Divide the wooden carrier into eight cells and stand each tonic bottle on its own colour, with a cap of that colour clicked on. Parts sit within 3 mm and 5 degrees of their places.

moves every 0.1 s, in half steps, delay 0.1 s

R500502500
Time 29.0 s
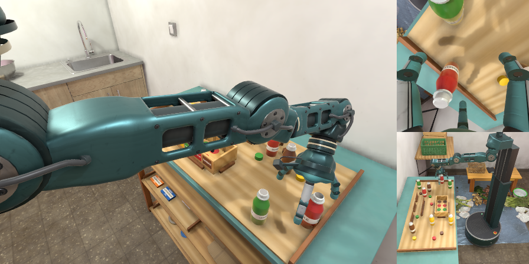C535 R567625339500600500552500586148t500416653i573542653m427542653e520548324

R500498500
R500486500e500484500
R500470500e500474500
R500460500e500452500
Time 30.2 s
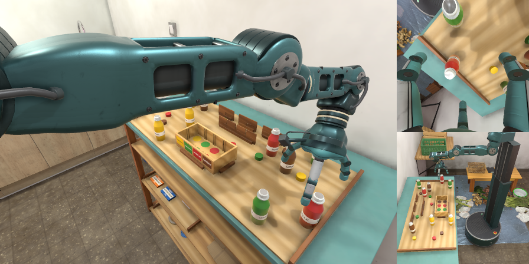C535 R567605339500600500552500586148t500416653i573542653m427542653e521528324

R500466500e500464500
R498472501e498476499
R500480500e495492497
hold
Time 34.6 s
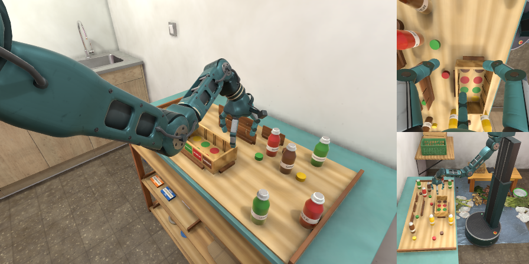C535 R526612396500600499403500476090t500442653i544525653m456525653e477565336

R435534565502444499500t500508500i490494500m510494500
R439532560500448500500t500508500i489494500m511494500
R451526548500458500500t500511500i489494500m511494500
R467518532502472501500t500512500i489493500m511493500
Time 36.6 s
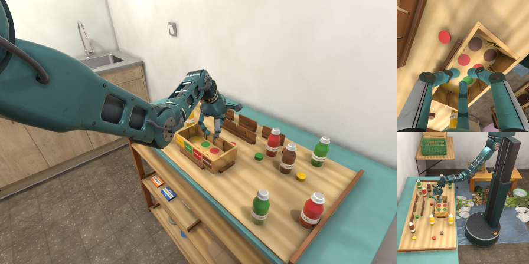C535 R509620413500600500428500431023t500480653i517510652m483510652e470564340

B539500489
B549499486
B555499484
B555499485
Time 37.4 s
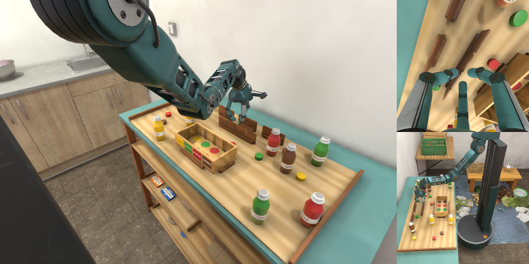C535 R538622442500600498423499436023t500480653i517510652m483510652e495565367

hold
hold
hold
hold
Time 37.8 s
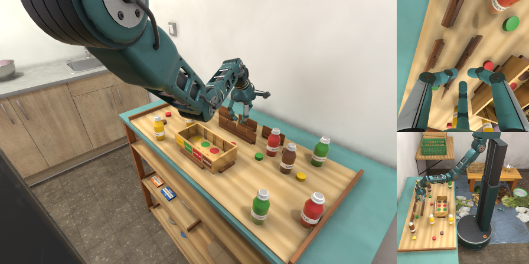C535 R539620438500600500423500436023t500480653i517510652m483510652e496565367

hold
hold
hold
hold
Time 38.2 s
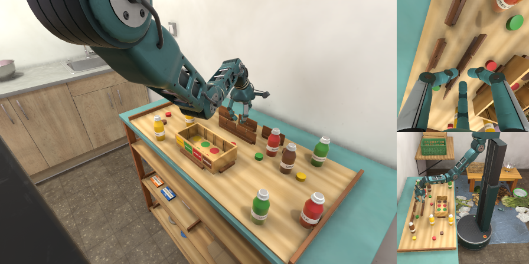C535 R539621440500600499423499436023t500480653i517510652m483510652e496564369

hold
R502502483
R499510482
R495518489502500499500
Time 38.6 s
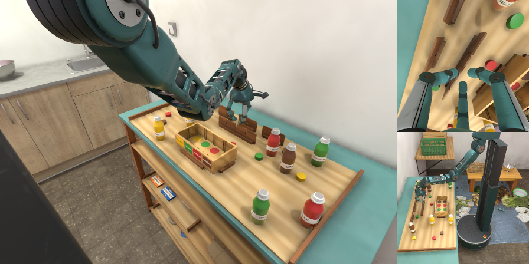C535 R539622439500600499423499436023t500480653i517510652m483510652e496565367

R493520496502500499500
R493514498
hold
R501500496
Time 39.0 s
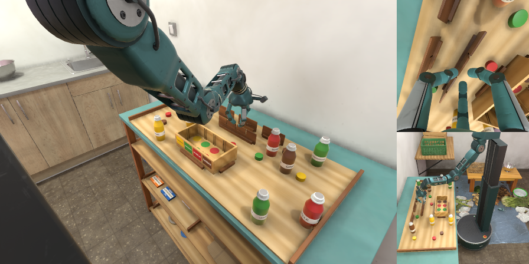C535 R537625439500600500423500436023t500480653i517510652m483510652e495567366

hold
hold
hold
R500498494
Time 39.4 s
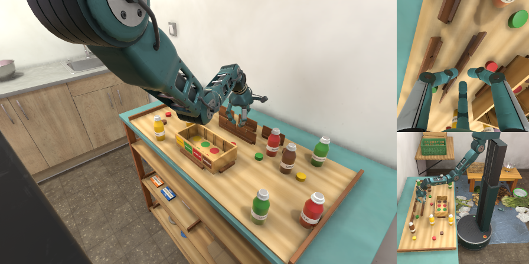C535 R538625438500600500423500436023t500480653i517510652m483510652e495567366

R500498494
R500498494
hold
hold
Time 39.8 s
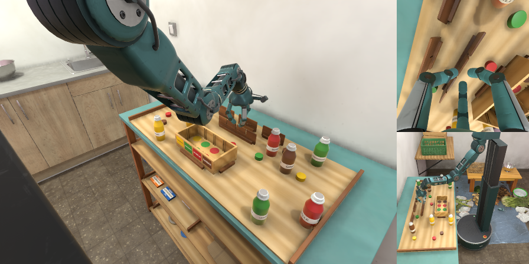C535 R538624438500600500423500436023t500480653i517510652m483510652e495567365

hold
R499508498
R499516502500502500500
R501522502
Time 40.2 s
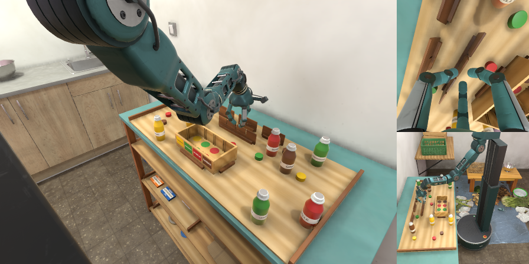C535 R538626438500600500423500436023t500480653i517510652m483510652e495567365

R501524498
R500516494
hold
hold
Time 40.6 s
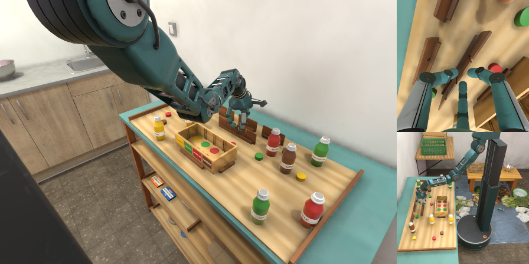C535 R538630439500600500422500437023t500480653i517510652m483510652e495566366

hold
R501502496t500503500i498499500m502499500
R501504496t500506500i496498500m504498500
R501504496
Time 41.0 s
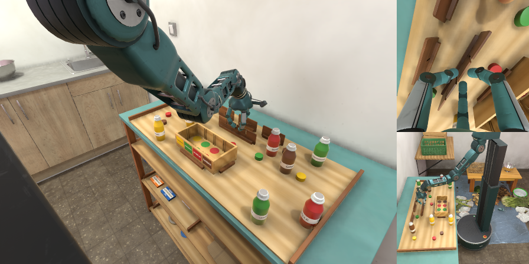C535 R538630439500600500422500437022t500481653i516510652m483510652e495566366

Rt500506500i496498500m504498500
Rt500506500i496498500m504498500
Rt500506500i496498500m504498500
Rt500501500i496498500m504497500
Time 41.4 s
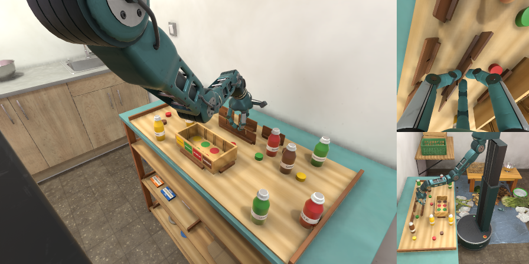C535 R538630439500600500422500437010t500488653i512507653m488507653e495566367

Rt500500499i500500499m505497500
Rm506497500
Ri501501500m506497499
R498498494t500504498i497498499m504497497
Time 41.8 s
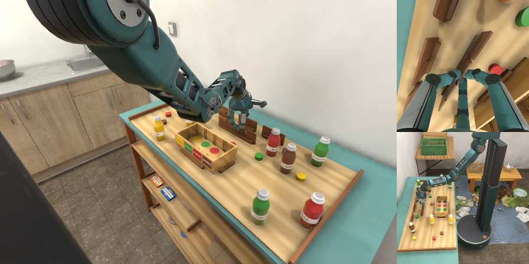C535 R538630439500600500422500437008t500487653i511507652m491505654e495566367

R498494494t500510495i490494495m511494492
R501482496t500516492i483490490m517490488
R498468494t500517491i484491489m518490487
R493450488t500517491i487492491
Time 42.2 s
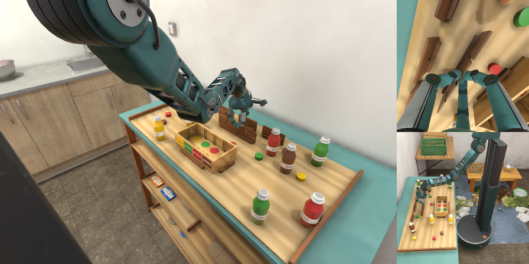C535 R538627439500600500422500437001t500488653i506504650m494503651e495567366

R482438478501500502500
R461444463502500501500i486492491m516490489
R440458446502500501500
R427466437502500501500
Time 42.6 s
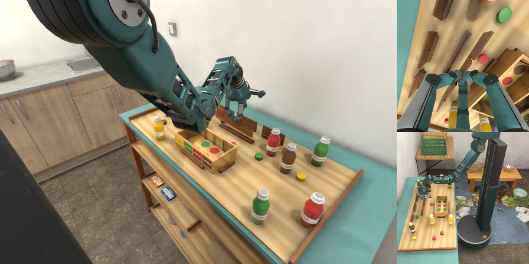C535 R532616434500600502422501437000t500488653i506504650m494503651e492571362

R424468433505500503500
R424474433
R424480433503500503500
R427490435
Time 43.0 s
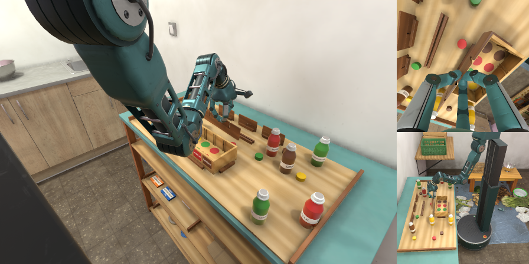C535 R513609418499600506422503437000t500488653i506504650m494503651e481582347

R432500440502500501500
R448508454502500501500
R469512471
R488508487
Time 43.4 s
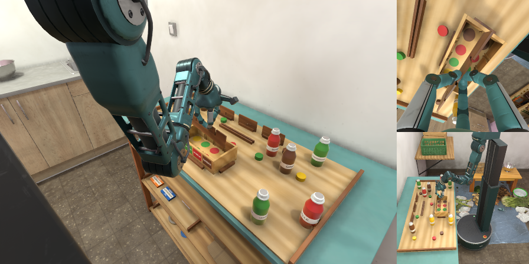C535 R502609409499600508422504437000t500488653i506504650m494503651e475586338

hold
R501502498m515490490
hold
hold
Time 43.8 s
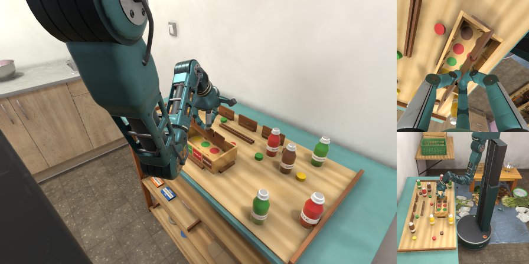C535 R501610409498600507422503437000t500488653i506504650m494503651e475587336

hold
R501502498
hold
hold
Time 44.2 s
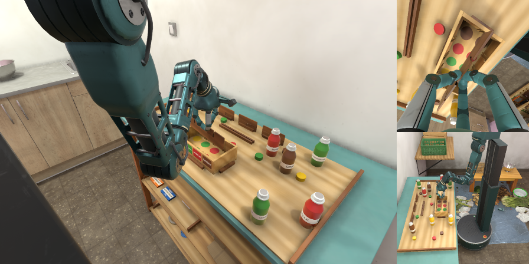C535 R501610409498600507422503437000t500488653i506504650m494503652e475587336

Rm515490489
Rm515490489
Rm515490490
R499508496502498499500m515490490
R499522496503498495500m514490490
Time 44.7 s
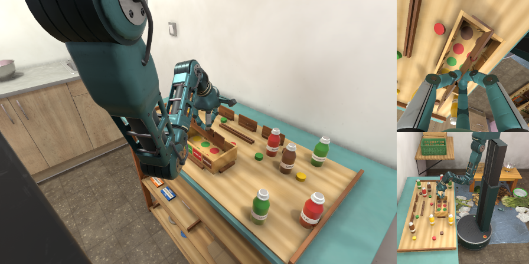C535 R501610409498600507422503437000t500488653i506504650m494503652e475587336

R501526496502498493500m514490489
R501518496t500517490m514490489
R503510495m514490490
R506506492m514490490
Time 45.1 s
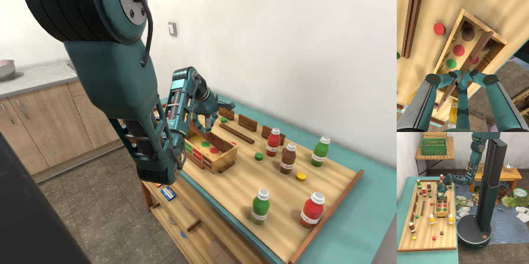C535 R501614409501600508423506436000t500488653i506504650m494503651e473587333

R506504492m514490490
R504504493498500501500m514490490
R501506496497500497500m514490490
R499510498495500495500m514490490
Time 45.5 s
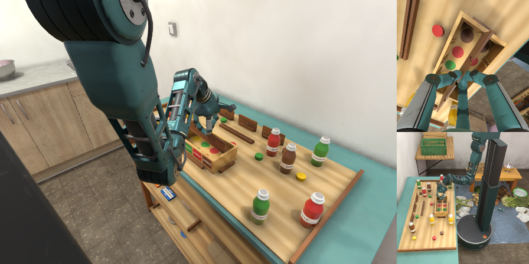C535 R502615408502600507423506436000t500488652i506504650m494503651e473587332

R498518501495500497500m514490490
R498524501497500497500m514490490
R498528501i486492490m514490490
R498532499m514490491
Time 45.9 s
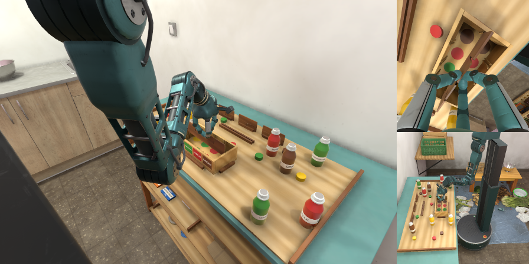C535 R501619409504600504424506436000t500488652i506504650m494503651e473587333

R499534496m513490491
R499534498m513490491
R501530498m514490490
R501524496m513490490
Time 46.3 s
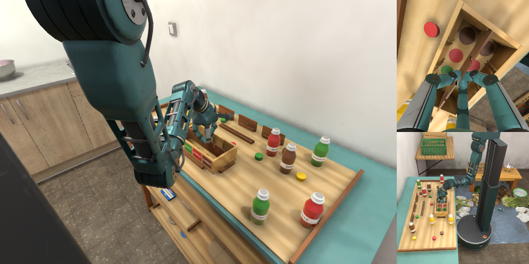C535 R501627409505600504424506436000t500488652i506504650m494503652e472588330

R501514496m513490490
Rm513490490
Rm513490491
Rm513490491
Rm513490491
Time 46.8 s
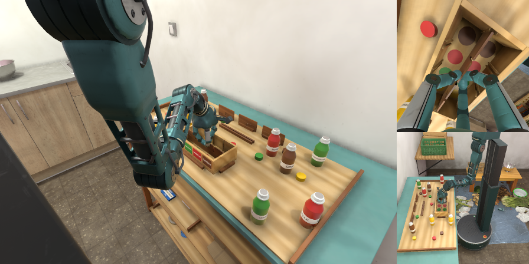C535 R501629409505600504424506436000t500488652i506504650m494503651e472588330

Rt500509496i493496496m507495496
R501500498t500499500i499500500m501500500
R501498498i501500500m499500500
Rt500499500i501501500m499501500
R501498498t500499499i502501499m498501499
R501496496t500498499i502501499m498501499
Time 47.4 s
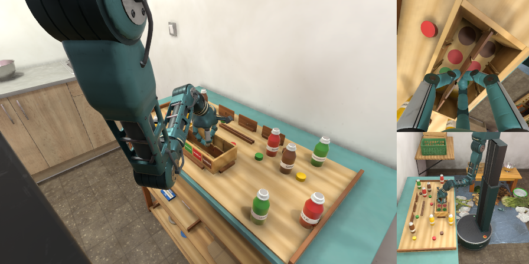C535 R501628409504600504424506436005t500486653i508504651m493504652e472588330

R501490496t500493499i507504501m490506500
R501484496t500494500i508505502
R506478498t500497500m493504501
R515478502
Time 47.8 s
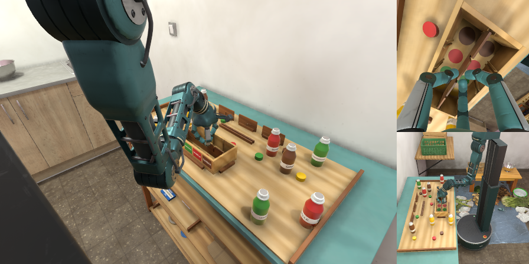C535 R501626409504600504424506436018t500480652i513508651m486508652e472588330

R538480511i502501501
R565484520501500498500
R584490527503500495500
R593496531505500495500
